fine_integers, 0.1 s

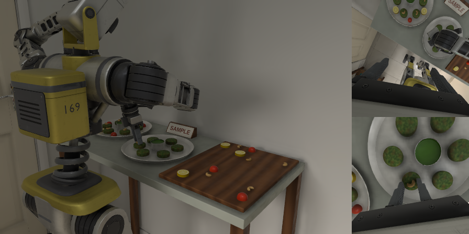R 376 109 39, 18 -10 -98, -48 -88 0, 33. L 218 218 332, 14 3 -99, 20 -98 0, 110. Base. Camera -491 -678 462, 79 54 -27, 56 -83 0
37553,10852,3851,29765,-7602,3089,3269,21821,21763,33168,-31024,-3159,-2290,11000,0,0,0

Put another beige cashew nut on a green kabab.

37551,10752,4951,29764,-7603,3085,3969,21821,21762,33170,-31024,-3160,-2289,11000,0,-1,0
